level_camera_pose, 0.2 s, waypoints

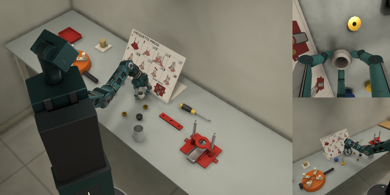R -54 1502 1428, 0 100 0, -99 0 -14, 55, tips 0 -35 153, 31 18 153, -32 18 153. Base. Camera 1537, -1 73 68, 100 1 0
R486876607500600500401500486055t500500500i500500500m500500500 B500500500

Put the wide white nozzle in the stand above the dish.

R486876607500600500401500486037t500502500i497499500m506497500
